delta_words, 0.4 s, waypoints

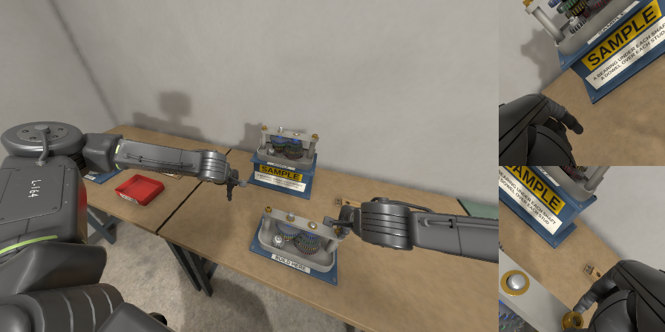R 254 428 255, 0 100 0, 38 0 93, 8, tips 13 24 105, 13 52 106, 6 37 53, -8 36 47, -18 35 43. L -58 435 414, 0 100 0, -23 0 -97, 42, tips 13 -1 105, 13 -75 106, 5 -36 63, -8 -34 55, -17 -33 50. Base. Camera 577, 0 62 79, 100 0 0

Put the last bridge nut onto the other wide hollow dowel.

R up 15 ccw 5 open 12t500492500i500510499m500500504r500498502l500499502 L right 67 up 37 near 45 ccw 24 close 21t500487500i500511500m500500501r500500500l499500500 B500500500
